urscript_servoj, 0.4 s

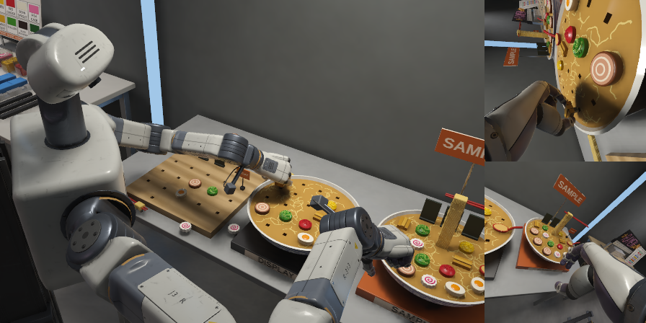R joints 122 72 -123 114 62 -46 50, 580 -329 228, 21 2 -98, 97 9 21, 35, tips 15 22 125, 24 71 125, 7 71 125, -10 40 66, -22 39 60. L joints 48 33 -57 112 13 -76 -2, 610 128 121, 54 46 -71, -65 76 0, 11, tips 18 -29 124, 19 -65 125, 6 -45 62, -10 -43 56, -22 -42 51. Torso joints 696. Base. Camera 44 -757 888, 36 74 -56, 91 -42 3
servoj([2.1258, 1.2532, -2.1432, 1.9939, 1.0783, -0.8056, 0.8787]) # right
rq_move(163) # right
set_thumb([0.015, 0.022, 0.125]) # right
set_index([0.024, 0.071, 0.125]) # right
set_middle([0.007, 0.071, 0.125]) # right
set_ring([-0.010, 0.040, 0.066]) # right
set_little([-0.022, 0.039, 0.060]) # right
servoj([0.8408, 0.5723, -1.0021, 1.9560, 0.2334, -1.3238, -0.0423]) # left
rq_move(225) # left
set_thumb([0.018, -0.029, 0.124]) # left
set_index([0.019, -0.065, 0.125]) # left
set_middle([0.006, -0.045, 0.062]) # left
set_ring([-0.010, -0.043, 0.056]) # left
set_little([-0.022, -0.042, 0.051]) # left
set_torso([0.696])
set_base([0.000, 0.000, 0.0000])

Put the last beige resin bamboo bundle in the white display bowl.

rq_move(162) # right
set_thumb([0.015, 0.021, 0.125]) # right
set_ring([-0.010, 0.040, 0.065]) # right
set_little([-0.021, 0.039, 0.059]) # right
servoj([0.8291, 0.5759, -1.0149, 1.9647, 0.1916, -1.3121, -0.0361]) # left
rq_move(255) # left
set_thumb([0.021, -0.058, 0.113]) # left
set_index([0.020, -0.037, 0.113]) # left
set_middle([0.006, -0.044, 0.063]) # left
set_base([0.000, 0.000, 0.0003])
